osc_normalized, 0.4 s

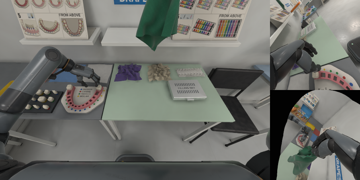R 520 -87 1516, 0 0 -100, 9 100 0, 0, tips 17 42 122, 24 56 124, 6 55 123, -14 43 57. L 507 259 981, 0 -1 -100, -20 98 -1, 41, tips 16 -18 123, 26 -75 124, 6 -75 124, -13 -40 67. Base. Head 0 52. Camera 125 0 1420, 61 0 -79, 0 -100 0

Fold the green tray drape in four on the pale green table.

[0.004, 0.001, -0.010, 0.000, 0.000, 0.000, 1.00, 0.000, 0.000, 0.000, 0.000, 0.000, 0.000, 0.000, 0.000, 0.000, 0.000, 0.000, 0.000, 0.000, -0.009, 0.004, -0.014, 0.007, 0.014, 0.15, 0.000, 0.000, 0.000, 0.000, 0.000, 0.000, 0.000, 0.000, 0.000, 0.000, 0.000, 0.000, 0.000, 0.000, 0.000, 0.000, 0.000]
